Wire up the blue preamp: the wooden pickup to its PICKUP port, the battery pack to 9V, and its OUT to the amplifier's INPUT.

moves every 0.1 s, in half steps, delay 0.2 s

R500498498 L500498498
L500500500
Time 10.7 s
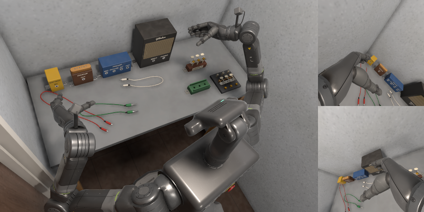C557 R562674451414545474483523596096t515488623i521606624m504606625r487607622l472604602e648711418 L451685364522545587597488481096t515512623i521394624m504394625r487393622l472396602e448732288

L501504504
L504514514498498502500
L507524523496498503500
L511534535494498503500e505506505
L516544542493498505500e505506505
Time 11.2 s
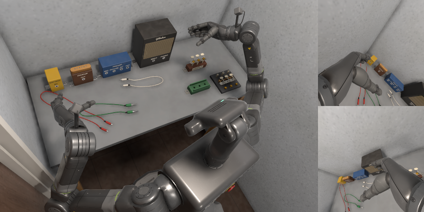C557 R562674451414545474483523596096t515488623i521606624m504606625r487607622l472604602e648711418 L451687366522545587598488481096t515512623i521394624m504394625r487393622l472396602e449733288

L522554547491496509500e507510505
L531562550491498511500e511514509
L539570551492500513500e511516509
L547576550492502513500e513518508
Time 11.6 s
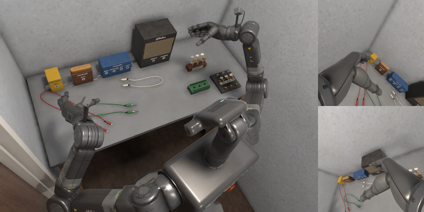C557 R562674451414545474483523596096t515488623i521606624m504606625r487607622l472604602e648711418 L454696374519550584598491484096t515512623i521394624m504394625r487393622l472396602e450734289

L557580549494504515500e515520510
L564580544494508517500e515520508
L573582537496510519500e515520508
L580578528496514519500e515520506
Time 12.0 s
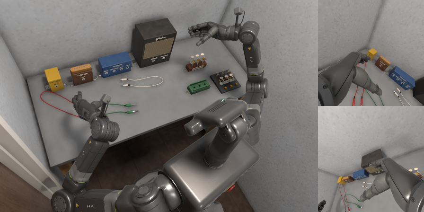C557 R562674451414545474483523596096t515488623i521606624m504606625r487607622l472604602e648711418 L463711385514556581599500483096t515512623i521394624m504394625r487393622l472396602e453738291

L586574521498516516500e517520504
L584568511500518514500e516518502
L581560505502518514500e514516500
L578554498502518512500e512514502
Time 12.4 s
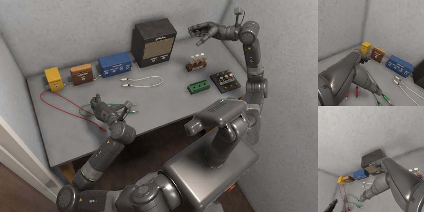C557 R562674451414545474483523596096t515488623i521606624m504606625r487607622l472604602e648711418 L479727391514560579596512474096t515512623i521394624m504394625r487393622l472396602e456742293

L572544494501516510500e510512503
L561536492503514508500e508510501
L547528492503512506500e506508499
L531518492500510502500e504504497
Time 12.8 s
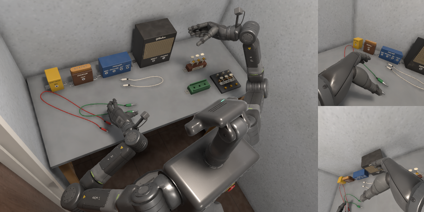C557 R562674451414545474483523596096t515488623i521606624m504606625r487607622l472604602e648711418 L495739392517561577591520464096t515512623i521394624m504394625r487393622l472396602e459745293

L517508494500506500500e502502500
hold
L500500498
hold
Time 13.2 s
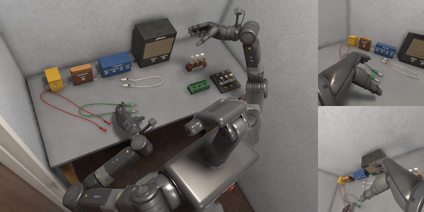C557 R562674451414545474483523596096t515488623i521606624m504606625r487607622l472604602e648711418 L503743391521561577588523458096t515512623i521394624m504394625r487393622l472396602e460746293

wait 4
L497496496
hold
hold
hold
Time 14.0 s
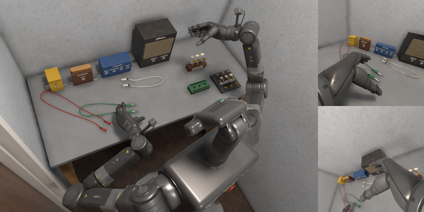C557 R562674451414545474483523596096t515488623i521606624m504606625r487607622l472604602e648711418 L503743390521560577588523458096t515512623i521394624m504394625r487393622l472396602e459746293

Le508508497
Le530532486
Le557556476
Le575566472
Le583564473
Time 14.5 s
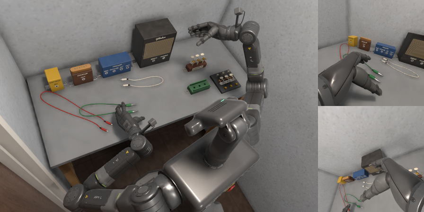C557 R562674451414545474483523596096t515488623i521606624m504606625r487607622l472604602e648711418 L502743390521561577588523458096t515512623i521394624m504394625r487393622l472396602e461748291

Le590560476
Le596556479
Le603550482
Le609542487
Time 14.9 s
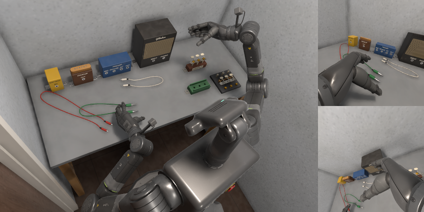C557 R562674451414545474483523596096t515488623i521606624m504606625r487607622l472604602e648711418 L503743390522561577588523457096t515512623i521394624m504394625r487393622l472396602e477761286

Le612536491
Le617528497
Le621520500
Le599510503
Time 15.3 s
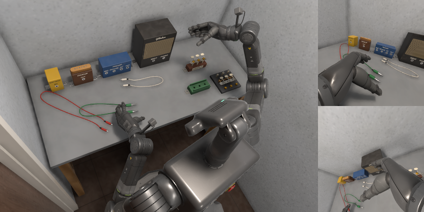C557 R562674451414545474483523596096t515488623i521606624m504606625r487607622l472604602e648711418 L503743390521561577588523457096t515512623i521394624m504394625r487393622l472396602e498770283

hold
hold
hold
hold
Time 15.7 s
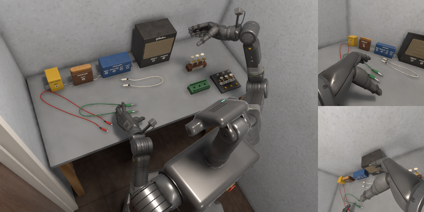C557 R562674451414545474483523596096t515488623i521606624m504606625r487607622l472604602e648711418 L503743390521561577588523457096t515512623i521394624m504394625r487393622l472396602e516772283

hold
R500494498 L500496500
R499482496e521472489 L500484500500500502500e460484499
R499466496e536442481 L500466498e421460494
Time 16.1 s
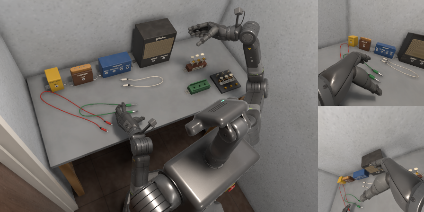C557 R562674451414545474483523596096t515488623i521606624m504606625r487607622l472604602e648711418 L503743390521561577588523458096t515512623i521394624m504394625r487393622l472396602e516772283

R501448496502500500500e540422479 L497448496e400436495
R499440496e526422482 L497442496e430434501
R498438498e517428488 L498440498e465440507
R498448500e513438490 L500450500e492448501
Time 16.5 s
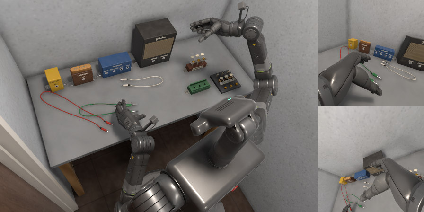C557 R562666451414545474483522596096t515488623i521606624m504606625r487607622l472604602e653702416 L503735390520560577587524458096t515512623i521394624m504394625r487393622l472396602e504766283

R498456502e513444490 L498456500e499450496
R496460503e513446488 L498460500e501452492
R496468501e514450486 L496468501e500452488
R496482501e515464488 Le502468488
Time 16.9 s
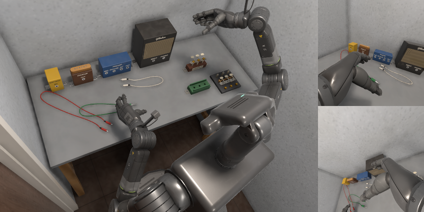C557 R562656451414545474483522596096t515488623i521606624m504606625r487607622l472604602e655688414 L503725390521561577587524458096t515512623i521394624m504394625r487393622l472396602e499754284

Re511484492 L498498498500500498500
hold
R498498498
hold
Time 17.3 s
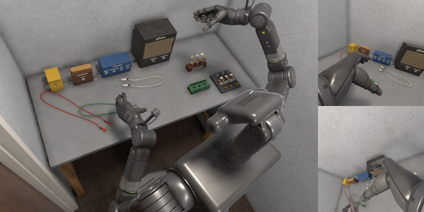C557 R562653451415545474483522596096t515488623i521606624m504606625r487607622l472604602e658681412 L503723390521561577588523458096t515512623i521394624m504394625r487393622l472396602e500748281

hold
Le510502501
Le534508501
Le559512502
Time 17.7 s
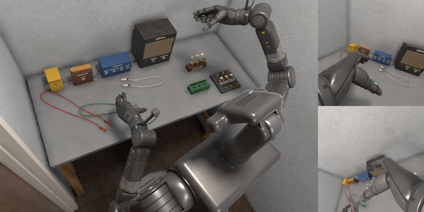C557 R562653451414545475483522596096t515488623i521606624m504606625r487607622l472604602e658681412 L503722390521561577588523458096t515512623i521394624m504394625r487393622l472396602e500748281

Le569512503
Le553508503
hold
hold
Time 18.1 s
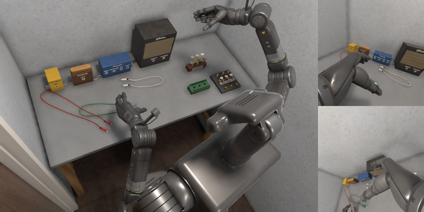C557 R562653451414545475483522596096t515488623i521606624m504606625r487607622l472604602e658681412 L503722390521561577587523457096t515512623i521394624m504394625r487393622l472396602e509750282

hold
B502503504
B507513516
B515527533
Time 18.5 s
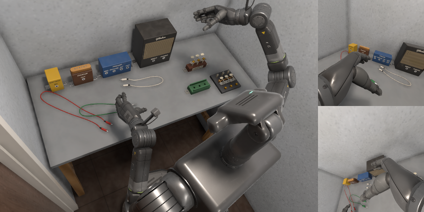C557 R562653451414545475483522596096t515488623i521606624m504606625r487607622l472604602e658681412 L503722390521561577588523458096t515512623i521394624m504394625r487393622l472396602e512750282

B521539548
B526548557
B527551560
B525548557
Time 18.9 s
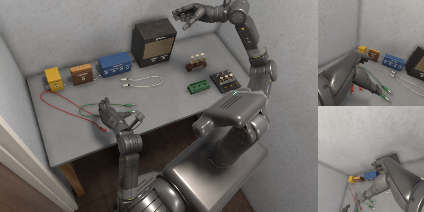C557 R533653447418545465473522594096t515488623i521606624m504606625r487607622l472604602e637681418 L481722380512561579592523467096t515512623i521394624m504394625r487393622l472396602e503750275

B521540549
B515528534
R514498502 B507514518
L508496503
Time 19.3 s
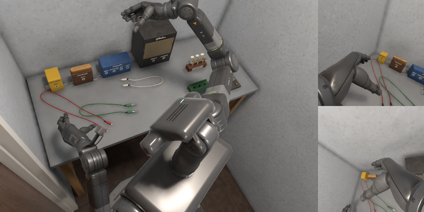C557 R488653435424546453458522588096t515488623i521606624m504606625r487607622l472604602e596681423 L447723361501560580596523482096t515512623i521394624m504394625r487393622l472396602e487750260

hold
R506498503498500500500
hold
hold
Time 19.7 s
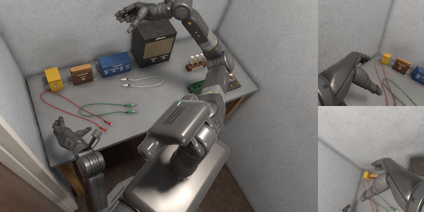C557 R487653434425545452457522588096t515488623i521606624m504606625r487607622l472604602e589681423 L447722359499561580596523484096t515512623i521394624m504394625r487393622l472396602e485750257

hold
hold
hold
hold
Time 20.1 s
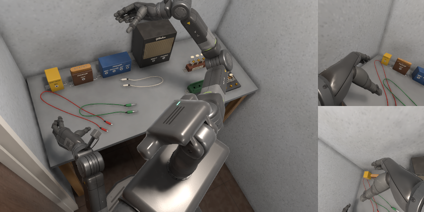C557 R485653434425545451457523587096t515488623i521606624m504606625r487607622l472604602e588681423 L445722359499561580596523484096t515512623i521394624m504394625r487393622l472396602e485750257

hold
hold
Rm500497500
Ri498500500m500480498r500487501l500497502
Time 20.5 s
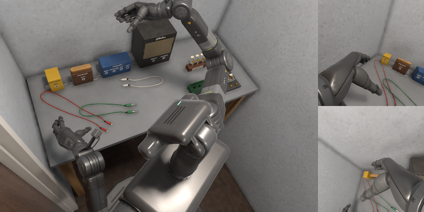C557 R486653434425545451457523587096t515488623i521606624m504606625r487607622l472604602e589681423 L446722359499561580596523484096t515512623i521394624m504394625r487393622l472396602e485750257

Ri496500500m500453483r500460494l502476507
Ri495500500m502445459r502440468l506444494
Rm503463455r503451451l507440465
Ri498500500m502486469r503478455l504465454
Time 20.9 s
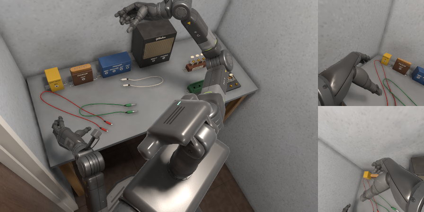C557 R486653434425545451457523587084t515488623i518605624m504568615r487576619l473587609e588681423 L446722359499561580596523484096t515512623i521394624m504394625r487393622l472396602e485750257

Rl501493468
Rl500501487
Rm500500499r500500498
R498498498498500500500r500500499l501500497
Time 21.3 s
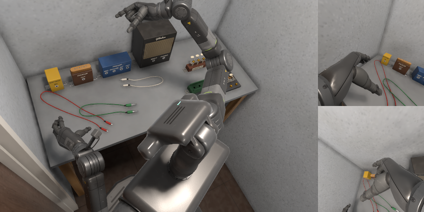C557 R486653434425545451457523587072t515488623i515605624m506543575r490540568l478539563e588681423 L446722359499561580596523484096t515512623i521394624m504394625r487393622l472396602e485750257

R495498495494500503500
R490500489487500506500
R485500482477500507500
R483498476467498510500
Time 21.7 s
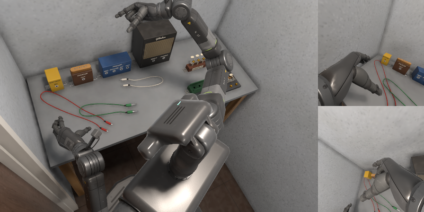C557 R485653433425543450457525587072t515488623i515606624m506543575r490540567l479539560e589681423 L446722359499561580596523484096t515512623i521394624m504394625r487393622l472396602e485750257

R480498470457498514500e507512495
R480496468446500515500e509512495
R479496466433500515500e507514495
R479494466423500516500e507522493
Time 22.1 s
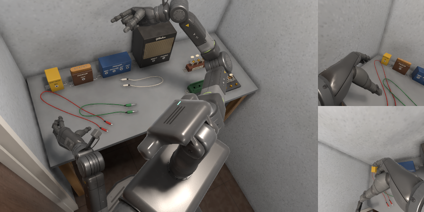C557 R482652428422523441453542578072t515488623i515606624m506543575r490540567l479539560e589683423 L446722359499561580596523484096t515512623i521394624m504394625r487393622l472396602e485750257

R482492470413502516500e509524491
R485490478405502513500e515526488
R488492485393502512500e513526488
R489492495384502509500e516530486
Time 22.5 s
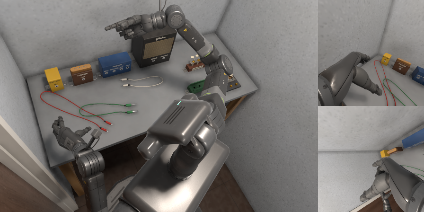C557 R479650422421481441448571547072t515488623i515606624m506543575r490540567l479539560e590687421 L446722359499561580596523484096t515512623i521394624m504394625r487393622l472396602e485750257

R493500509376500506500e518532483
R497504521369500503500
R500518532363500500500
R504528542355498499500
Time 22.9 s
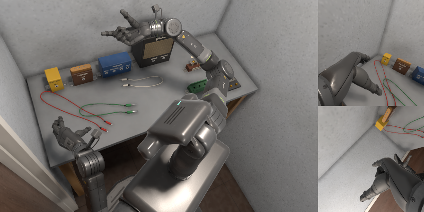C557 R477647424423440476443580482072t515488623i515606624m506543575r490540567l479539560e593692419 L446722359499561580596523484096t515512623i521394624m504394625r487393622l472396602e485750257

R507544550353498499500
R509560555349498500500
R511574555349500500500
R515586552349502500500
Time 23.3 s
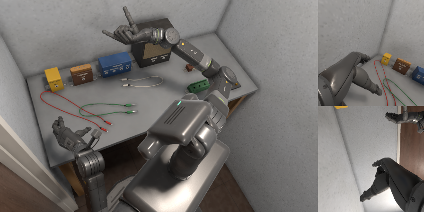C557 R479655435423448537444527422072t515488623i515606624m506543575r490540567l479539560e598697414 L446722359499561580596523484096t515512623i521394624m504394625r487393622l472396602e485750257

R518596546351504502500
R524608541351506506500
R526612531360510507500
R531614522366514508500
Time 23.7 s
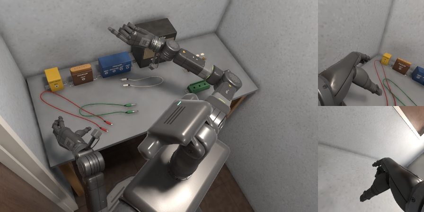C557 R483675447424507565443445439072t515488623i515606624m506543575r490540567l479539560e604700409 L446722359499561580596523484096t515512623i521394624m504394625r487393622l472396602e485750257

R534610514372518507500e531504474
R537608505378522508500e531500476
R538602497388524507500e529496478
R537598491396526506500e525496478
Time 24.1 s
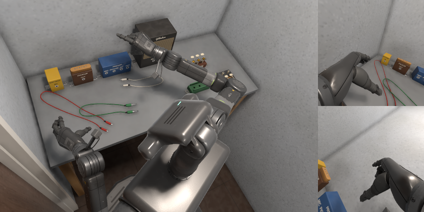C557 R490700451428555542445418513072t515488623i515606624m506543575r490540567l479539560e610703404 L446722359499561580596523484096t515512623i521394624m504394625r487393622l472396602e485750257

R537586489408528504500e524494481
R536578485418528503500e522492483
R534568483430526503500e520492485
R528556484442524502500e517494488
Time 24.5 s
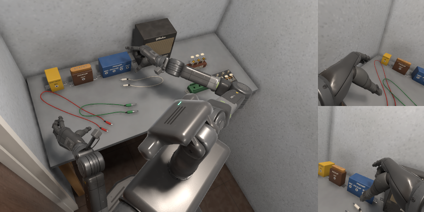C557 R498720448429570510457447573072t515488623i515606624m506543575r490540567l479539560e615702399 L446722359499561580596523484096t515512623i521394624m504394625r487393622l472396602e485750257

R524546485452520500500e513494490
R519536487464516499500e509494493
R513524490476510499500
R505512495486506500500
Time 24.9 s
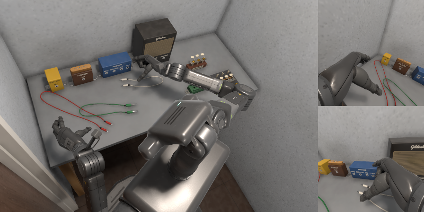C557 R504731444428569493471479593072t515488623i515606624m506543575r490540567l479539560e618702396 L446722359499561580596523484096t515512623i521394624m504394625r487393622l472396602e485750257

hold
hold
hold
hold
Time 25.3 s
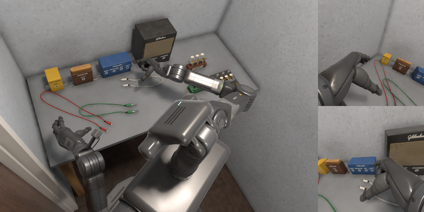C557 R506734443428568489474488596072t515488623i515606624m506543575r490540567l479539560e619701395 L446722359499561580596523484096t515512623i521394624m504394625r487393622l472396602e485750257

hold
R496498499
hold
R496498499
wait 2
R497504494500500502500t500503501i500497501
R497512490499500504500t500509502i500492502
R494522487499502504500t500511501i500489501
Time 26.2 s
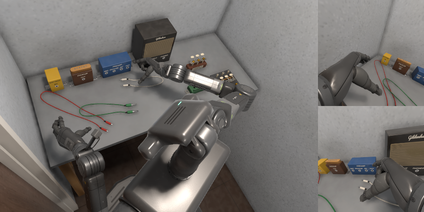C557 R505733443428569489474488596072t515488623i515606624m506543575r490540567l479539560e619701396 L446722359499561580596523484096t515512623i521394624m504394625r487393622l472396602e485750257

R492528487t500512500i500487499
R490534489502502498500t500509497i500489493
R487538492503502492500t500509492i500488486
R483540496502502486500t501512484i501489484
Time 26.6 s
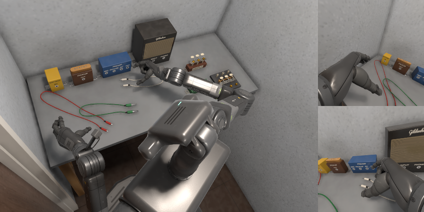C557 R505737441426567490475488596053t515500625i515592625m506543575r490540567l479539560e619706392 L446722359499561580596523484096t515512623i521394624m504394625r487393622l472396602e485750257

R480538499504502481500t500510485i501490489
R480536501505502479500t500510490i501490496
R480530503505502479500t501511496i501489499e473510522
R482526502504500481500t501510499i500495500
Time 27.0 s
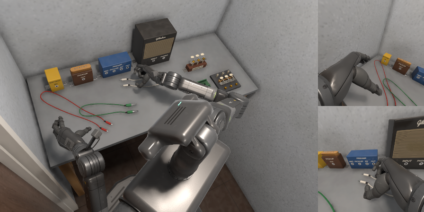C557 R502746440432573492476488596030t516515610i516576608m506543575r490540567l479539560e614712392 L446722359499561580596523484096t515512623i521394624m504394625r487393622l472396602e485750257

R484522504504500483500t501509500i500495500
R486518502502500486500t500499500i501498500m500500499r500500499
R490512501502500488500t500505497i502489496m500500497r500500497l500500498
R494506501t500499500i500498500m500501500r499500500l499500500
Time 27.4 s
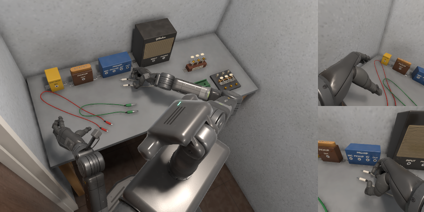C557 R499752441442581494475488596014t517527607i517567607m506543575r490540567l479539560e609714396 L446722359499561580596523484096t515512623i521394624m504394625r487393622l472396602e485750257

R496502501t500502500m500500501r500500501l500500501
Rt501502499i500499500m500500501r500500501l500500501
Rt501511496i502490495m500500497r500500498l501501498
Rt500501500i500500501m500500501r500501500l501500500
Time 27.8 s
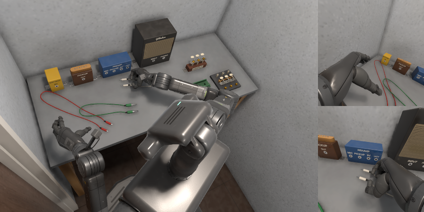C557 R498754441446584495474489596010t517528606i518562607m506544574r490540566l478539559e607715398 L446722359499561580596523484096t515512623i521394624m504394625r487393622l472396602e485750257

Rt500498502i499506502m500500501r500500501l500500501
Rm500500502r500500501
R494500499501502494500i499503501
R490506497504502487500
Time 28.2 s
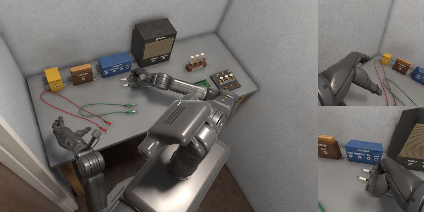C557 R498754441446584495474489596005t517532605i518561607m506543574r490540566l479539559e606715398 L446722359499561580596523484096t515512623i521394624m504394625r487393622l472396602e485750257

R481510496508502481500
R477514495509502477500
R475516495507504475500
R477520495507504475500
